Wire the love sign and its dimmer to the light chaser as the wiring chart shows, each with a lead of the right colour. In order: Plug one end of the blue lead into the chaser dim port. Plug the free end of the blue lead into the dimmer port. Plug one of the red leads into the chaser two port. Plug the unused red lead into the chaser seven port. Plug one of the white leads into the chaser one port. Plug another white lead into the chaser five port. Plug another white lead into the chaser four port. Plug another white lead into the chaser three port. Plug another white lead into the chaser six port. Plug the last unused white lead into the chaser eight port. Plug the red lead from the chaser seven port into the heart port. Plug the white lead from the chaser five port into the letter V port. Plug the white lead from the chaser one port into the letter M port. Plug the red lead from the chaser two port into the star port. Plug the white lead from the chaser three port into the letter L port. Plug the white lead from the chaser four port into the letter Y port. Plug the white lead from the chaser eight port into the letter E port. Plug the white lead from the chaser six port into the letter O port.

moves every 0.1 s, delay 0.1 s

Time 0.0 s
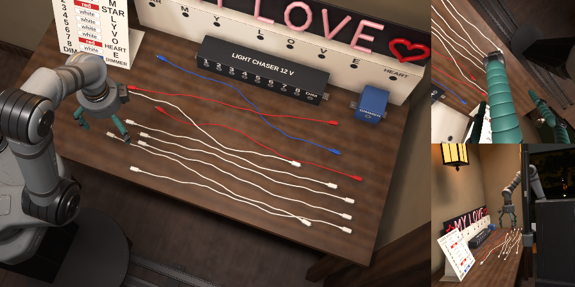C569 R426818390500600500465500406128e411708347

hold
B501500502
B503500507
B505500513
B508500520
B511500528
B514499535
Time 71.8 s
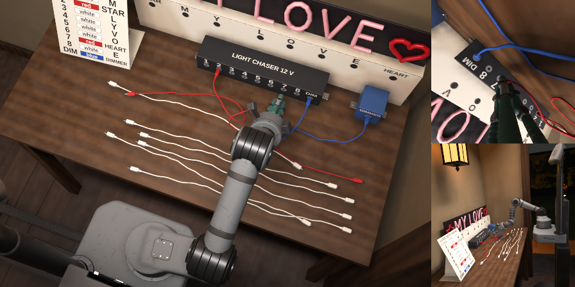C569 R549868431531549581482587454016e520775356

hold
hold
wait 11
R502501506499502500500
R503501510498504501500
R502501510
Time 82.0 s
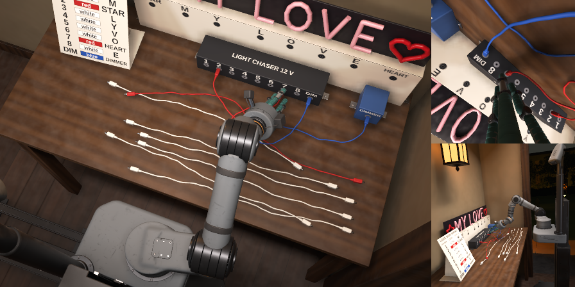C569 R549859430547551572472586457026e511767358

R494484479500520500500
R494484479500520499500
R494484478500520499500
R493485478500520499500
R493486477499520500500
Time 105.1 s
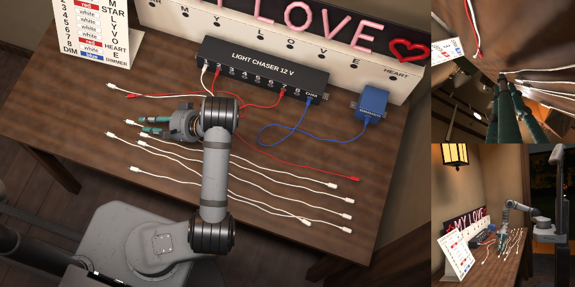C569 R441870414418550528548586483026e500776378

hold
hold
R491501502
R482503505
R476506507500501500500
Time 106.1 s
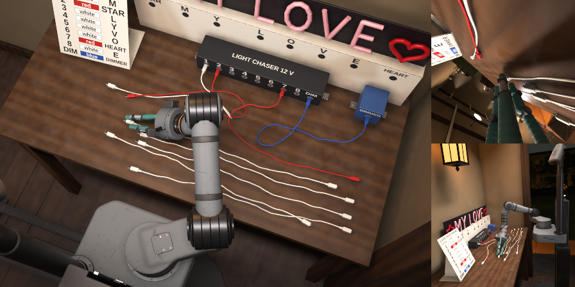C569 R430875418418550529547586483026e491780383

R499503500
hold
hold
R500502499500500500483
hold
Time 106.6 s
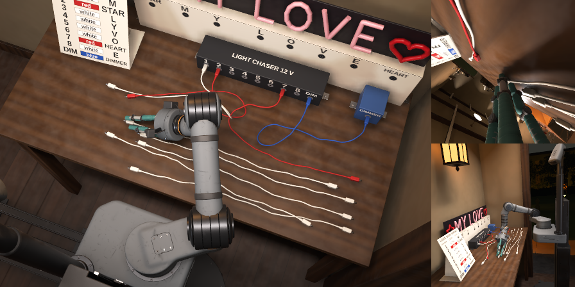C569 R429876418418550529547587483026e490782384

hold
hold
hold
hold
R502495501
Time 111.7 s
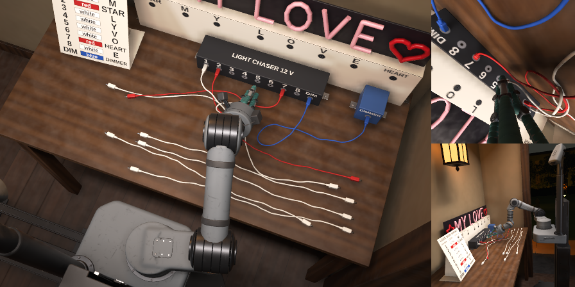C569 R528868439532550581482587454016e503774365

R504501510
R504501510
R503501508
R502500507
R503499508
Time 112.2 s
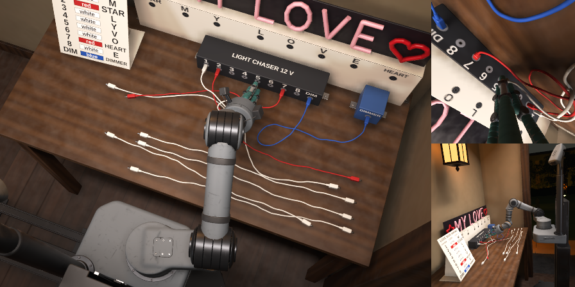C569 R530869443533551580481586453016e503775368

R504499510
R505499512
R505499512
R505500511
R503499508
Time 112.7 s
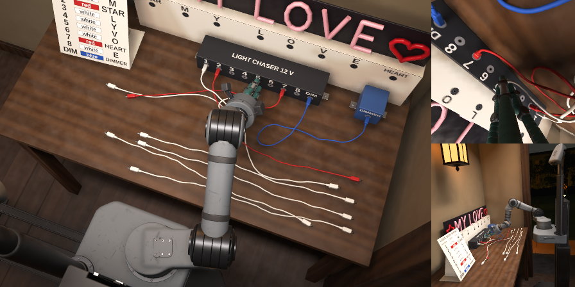C569 R531869446532552579481585452016e504775369

hold
R501499503
R500499498
R499499497501501500500
hold
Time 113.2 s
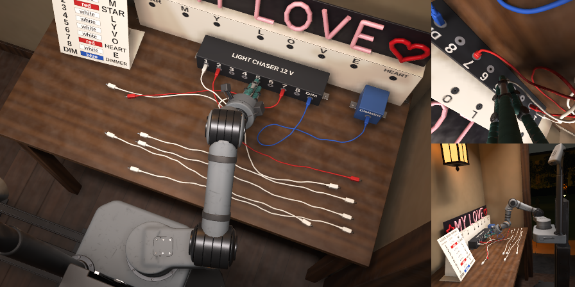C569 R531869446532551580481586453016e504775368

R499500497500500500500
hold
hold
hold
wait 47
R500499498500500500510
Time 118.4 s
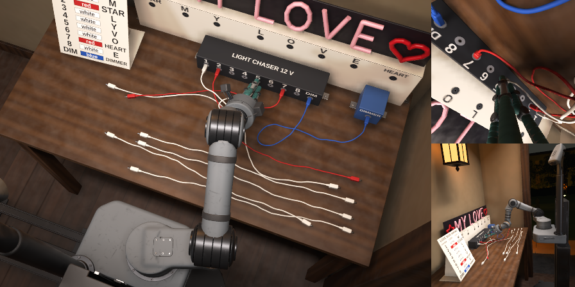C569 R531869446533550580481586453016e504775369

hold
hold
hold
hold
hold
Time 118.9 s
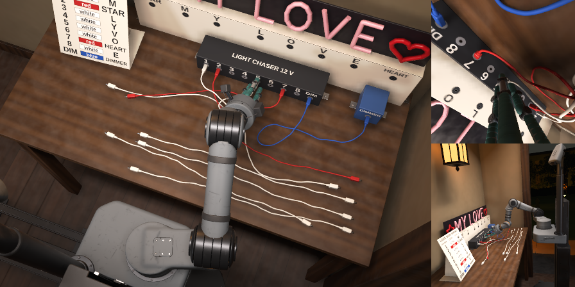C569 R531868445533550580481586453026e504775368

R499495498
R498490493500501500500
R501484484500505500500
R506482475500509500500
R514486468500514500500
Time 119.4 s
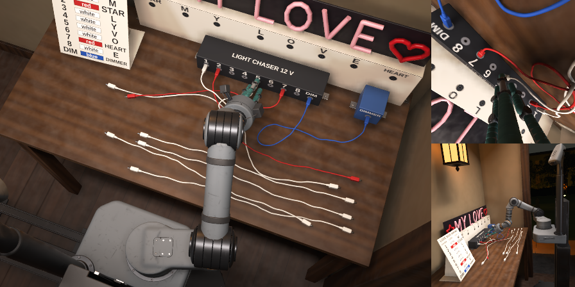C569 R530864442535550579480586454026e502771366

R520493464500518500500
R524498463500520500500
R525500462500520500500
R526501462500520500500
R526501461499520500500
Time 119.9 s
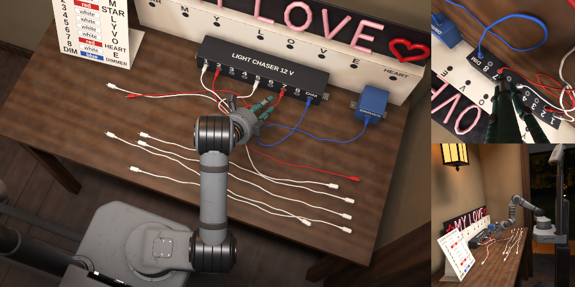C569 R540860423557550565466586462026e497766360

R525501462499520500500
R525501462500520499500
R525501461500520499500
R525502461500521500500
R525501461500521500500
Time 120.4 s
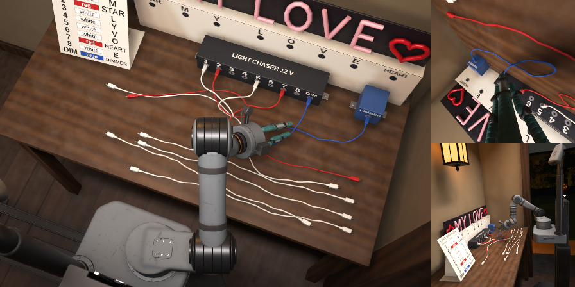C569 R553860401576551540455586476026e497765360

R525501462500520499500
R525501462500520499500
R525501461500520500500
R524501461499519500500
R523501461499519500500
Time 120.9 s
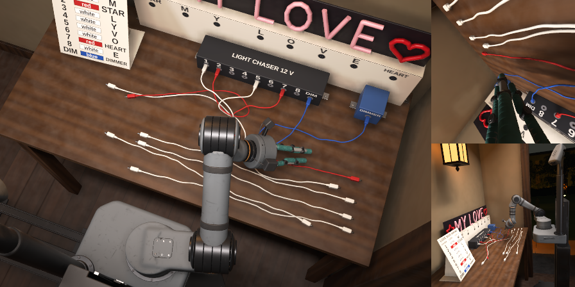C569 R566861380586550510450586495026e501766360

R524503463500520499500
R525505465500519499500
R525510469500517500500
R524514474500515500500
R520516483500510499500
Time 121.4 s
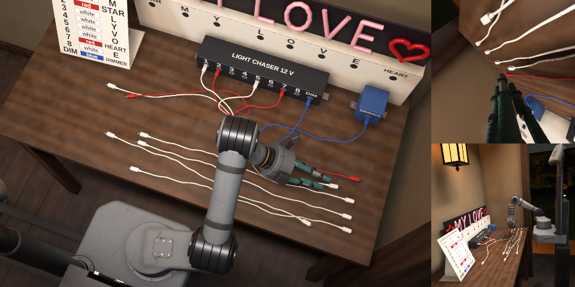C569 R579863360584550480451586512026e512769361

R514515492500504499500
R508509497500501500500
R504504498
R501502499
hold
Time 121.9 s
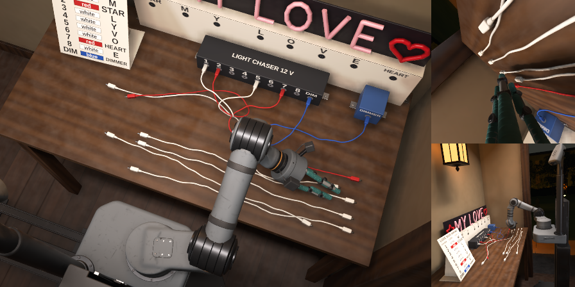C569 R586869355582550471453587516026e519776362

R500501501e499502496
hold
hold
hold
hold
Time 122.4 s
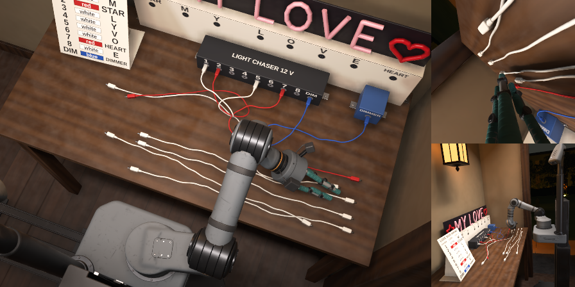C569 R586870355582550472453587516026e519776361

hold
R509501497
R518503495
R524505493
R524506492500501500500
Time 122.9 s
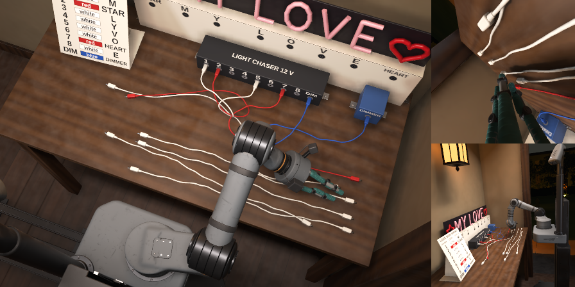C569 R590870354582550472453587516026e522777360

R519509494
R512511497
R506509498
R502506499
R500504499
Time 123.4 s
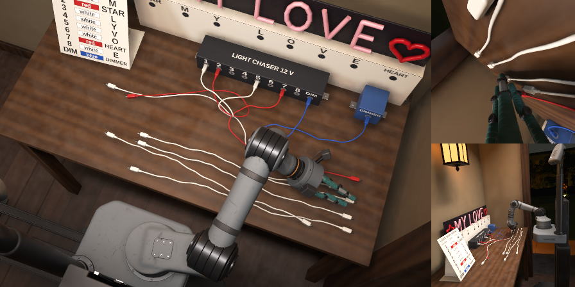C569 R598875351582550471453587517026e529782358

hold
hold
R500501500500499500483
R500502500
R500502500500500500500
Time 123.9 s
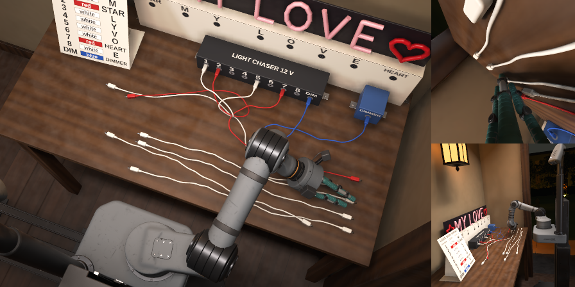C569 R598876351582550471453587517024e529783358

R501501501
hold
R500499500
R498495501
R496489504500499500500
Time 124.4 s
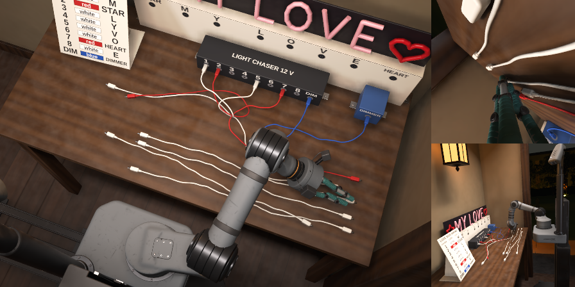C569 R598876351582550471453587517016e529783358

R492480509500496500500
R486473514500492500500
R479472521500487500500
R472477527500484500500
R468485531499483500500
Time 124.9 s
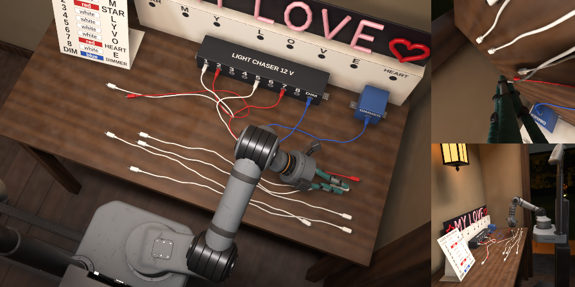C569 R591864359585550485451586510016e522772355

R466493534499482500500
R465497535500482500500
R465499535500482500500
R464499535500482500500
R465500535500482500500e478498498
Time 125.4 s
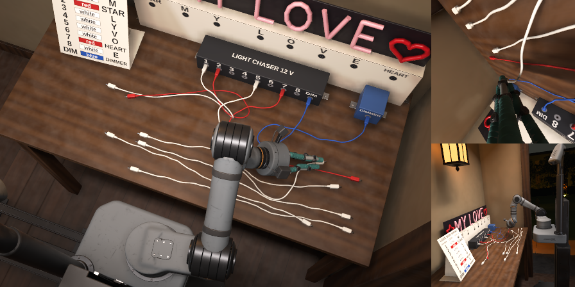C569 R572861378586550514451587492016e508766356

R465499534500482500500
R464499534500482501500
R464499535500481501500
R464500534500481500500
R464499534500482500500
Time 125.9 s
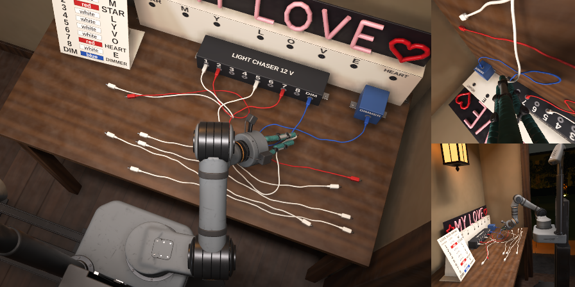C569 R553860397576550542456587475016e497765357

R464499534500482500500
R463499535500481501500
R463499534500481501500
R463499534500481500500
R463499534500481500500
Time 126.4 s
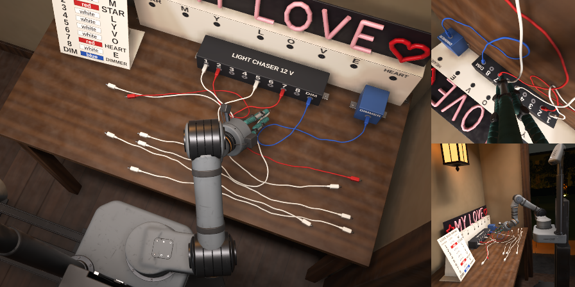C569 R533860417557550565467586462016e492765358

R465500535500481501500
R467503536500482501500
R476509535500485500500
R485515534500489500500
R495516526500494501500
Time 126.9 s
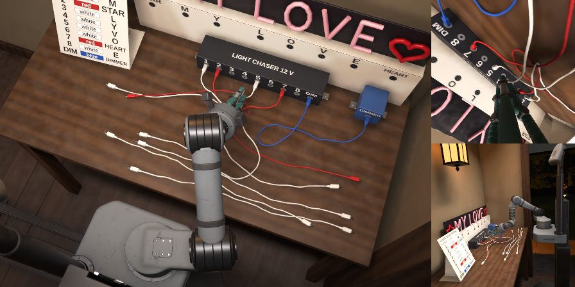C569 R517863436535550579481586453016e492767363

R502514516
R504509508
R502504504
R502502502
hold
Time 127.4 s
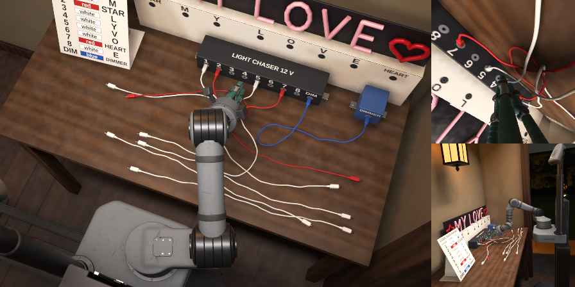C569 R517868443531551580481586453016e494774369

hold
hold
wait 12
R502500505
R504500510500499500500
R504501510
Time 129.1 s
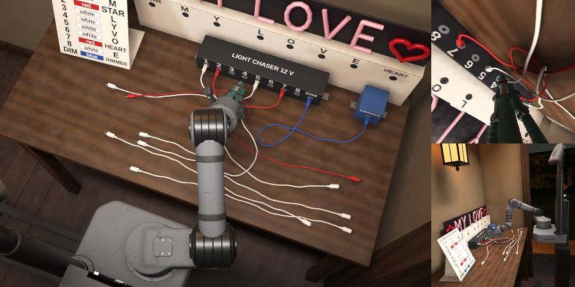C569 R518868444531551580481586453016e494774369

R503500507
R502500507
R503500508
R504500510
R504500512
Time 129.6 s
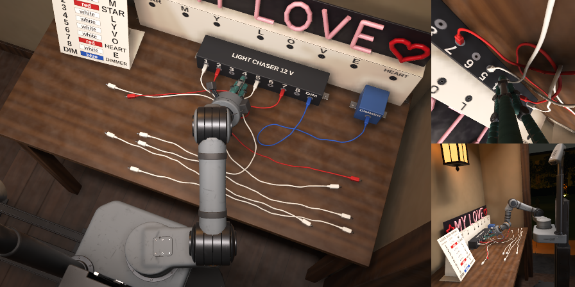C569 R519868448531551580482586452016e496775371

R504500512
R504500511
R503499508
hold
R501499503
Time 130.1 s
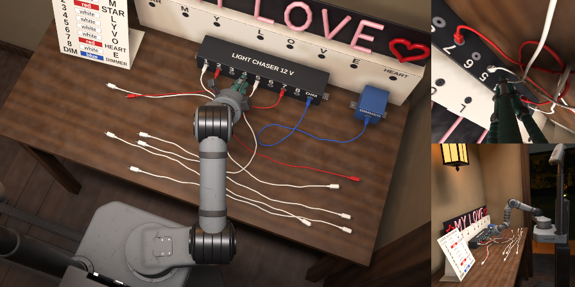C569 R520869450530552580481585451016e497775372

R499499498
R499499497
hold
hold
hold
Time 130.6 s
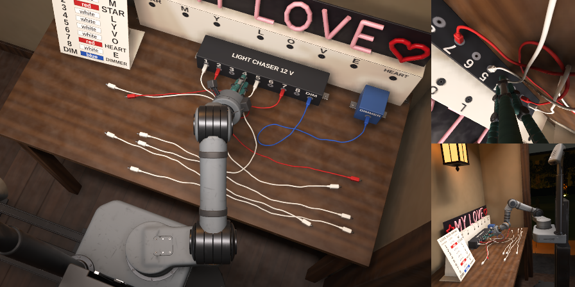C569 R520869450531551581482586453016e497775371

hold
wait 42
R499499498500500500510
hold
R500500499
hold
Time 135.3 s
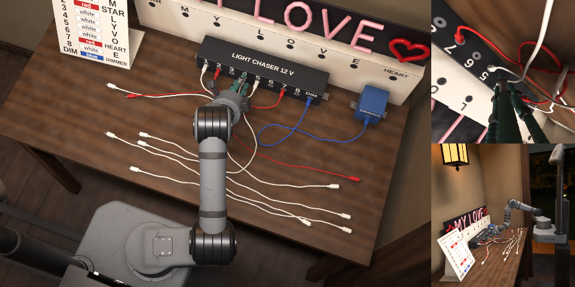C569 R520868449531551581482586453026e497775371

hold
R500499500
R499495497
R497491493
R494486483500503500500
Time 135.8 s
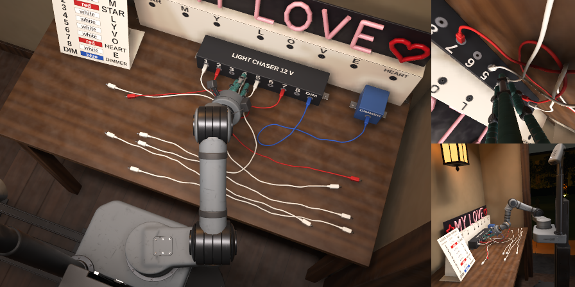C569 R520867448531551581482586453026e497774371

R490484473500507500500
R487487463500512500500
R487493456500516500500
R493496451500518499500
R502498449500519499500
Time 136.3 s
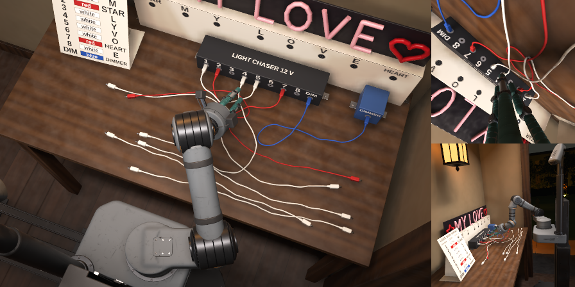C569 R514861430545551573473586457026e485766363

R514499451500520500500
R525500454500520500500
R531501458500519500500
R535501460499519499500
R537501460499519499500
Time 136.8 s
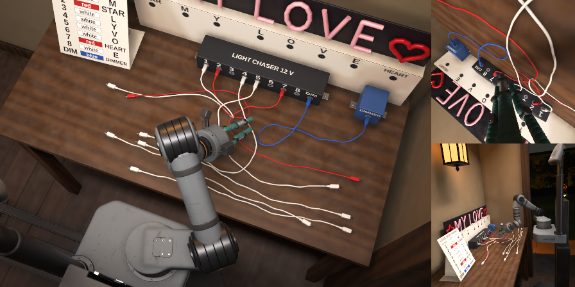C569 R524860405567551554460586469026e476764358

R536501461500519500500
R536501460500520500500
R536501461500519499500
R536501461500518499500
R535501460500519500500
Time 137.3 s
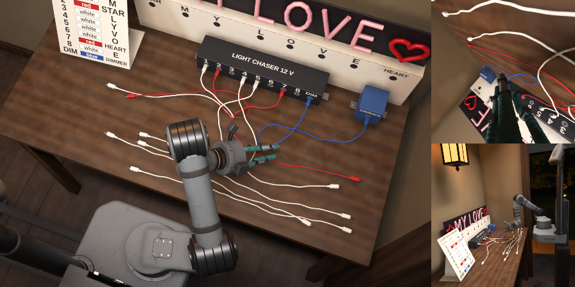C569 R543860383582550528453587484026e482765357

R534500461500519500500
R535500462500518500500
R535501462500518500500
R535501460500518499500
R535502462500518499500
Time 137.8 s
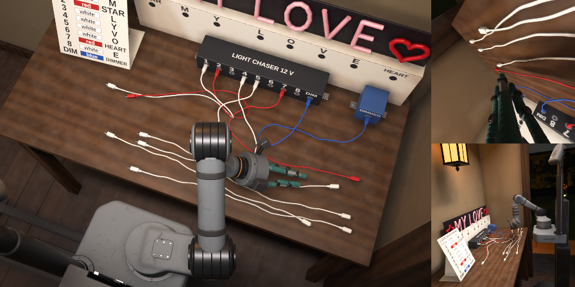C569 R561861361586550498450586502026e495765356

R534504464500518500500
R533510469500515500500
R530515474500512499500
R522516484500507499500
R515514493
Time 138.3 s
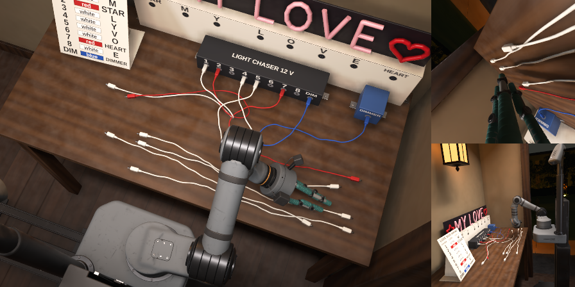C569 R578866344583550474453587516026e513770355

R508510498500500500500e508510496
R504505500
R501502500
hold
hold
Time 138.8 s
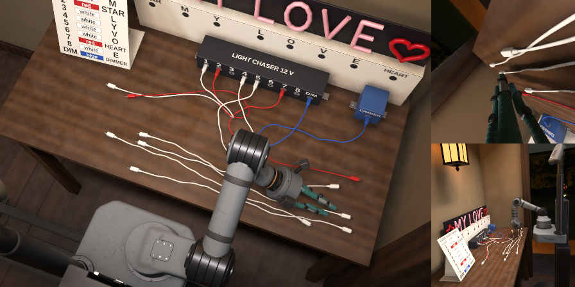C569 R582870343582550473453587516026e517775354

hold
R509501498
R518503495
R524505492
R525507493
R519509494500500500500
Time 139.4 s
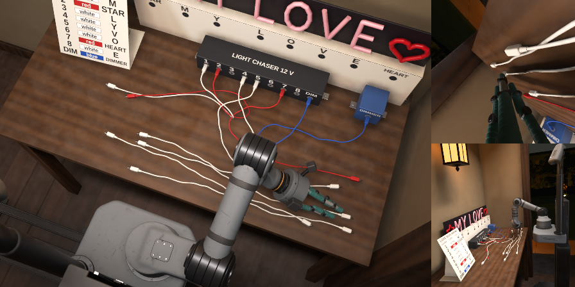C569 R588871341582550473453587516026e522776352

R512511496
R506509499
R502506500
R501503501
hold
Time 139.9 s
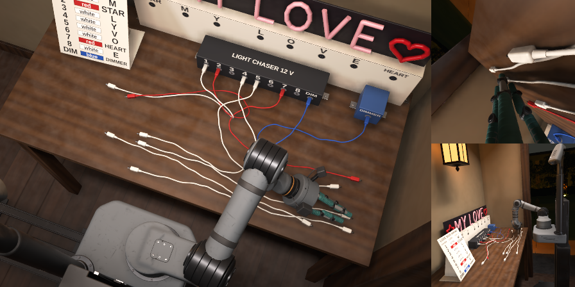C569 R594876339582550473453587516026e528781350

hold
R499501500500500500483
R499502501
hold
hold
hold
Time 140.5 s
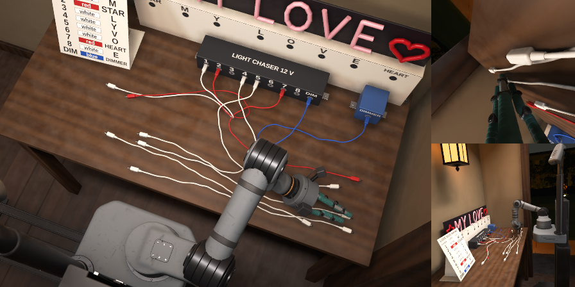C569 R594876339583549472453587516026e528782351

hold
R498496503
R496489505500499500500
R491479510500496500500
R485472516500493500500
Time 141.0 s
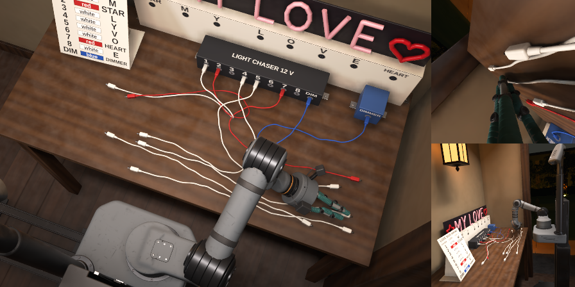C569 R593874340583550473453587515016e527780351

R477472525500488500500
R469476533500484500500
R465485538500482500500
R463494541499482500500
R462499542499482500500
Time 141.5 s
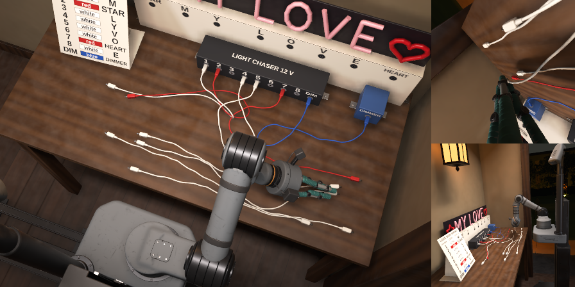C569 R580862355586550495450586504016e513766350

R462499542500482500500
R461499541500482500500e472498503
R461499541500482500500
R462500541500481501500
R462500542500481501500
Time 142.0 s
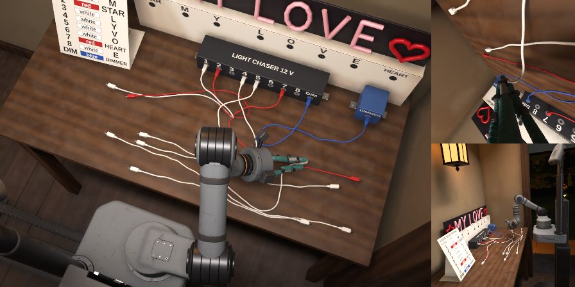C569 R559861378584550523452587486016e497766354

R461499541500482500500
R460499541500482500500
R460499541500481501500
R461499541500481501500
R460499541500481500500
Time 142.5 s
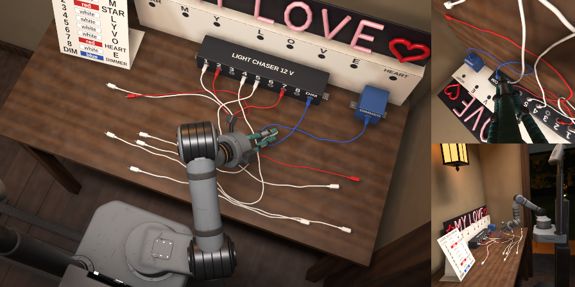C569 R539860401570550550460587470016e488765356

R460498541500481500500
R460498540500481500500
R461499540501481501500
R463501541500481501500
R464503542500482500500
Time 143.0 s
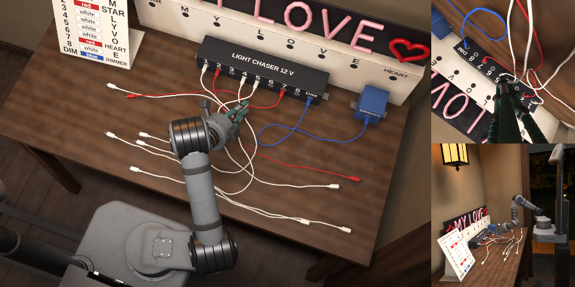C569 R517860424549550571472587458016e484765360

R473509540500486500500
R483514536500490501500
R495516528
R503514517
R504509509
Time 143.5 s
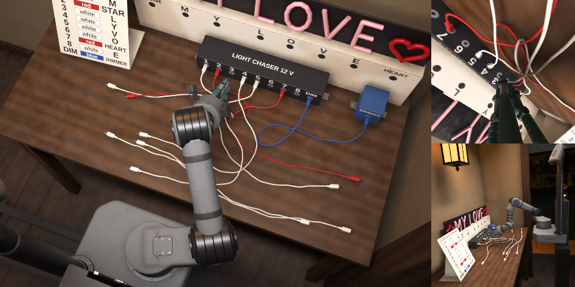C569 R505865445532551580482586453016e485772369

R503505504500500500500
hold
R501501500
hold
hold
hold
